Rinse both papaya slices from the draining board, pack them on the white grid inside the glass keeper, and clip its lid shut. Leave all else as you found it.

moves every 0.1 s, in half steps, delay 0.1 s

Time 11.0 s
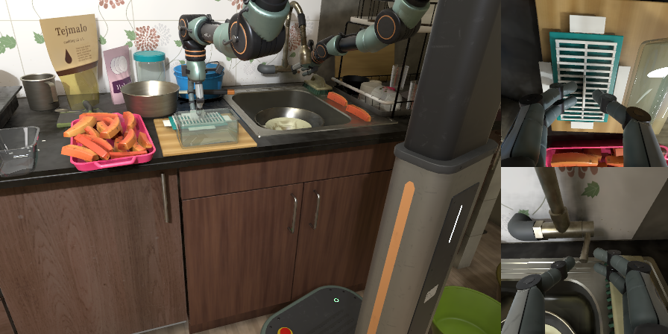C527 R552587643470555578593500536026t500478646i512521647m488521647e603525531 L460592523500600500532500405021t500520645i512481646m488481646e503527456

hold
R502496496
hold
hold
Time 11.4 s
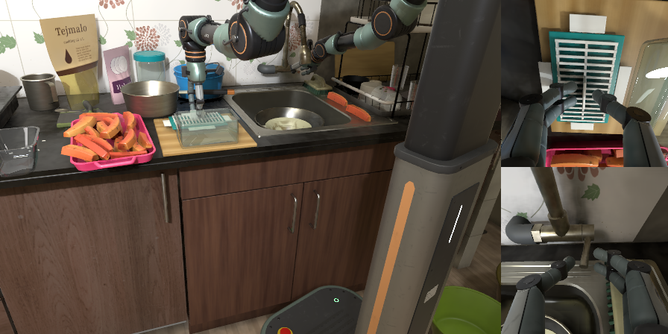C527 R552586644470555578593501535026t500478646i512521647m488521647e602524532 L460592523500600500532500405021t500520645i512481646m488481646e503527456

hold
hold
R500494496 L500496496
R501494494
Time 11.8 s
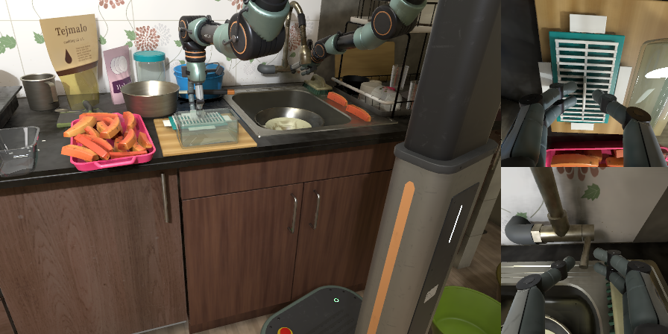C527 R552586645470555578593500535026t500478646i512521647m488521647e602524532 L460592523500600500532500405021t500520645i512481646m488481646e503527456

R501494494
hold
hold
R498498499t500503500i500497500m500497500 Lt500498500i500502500m500502500
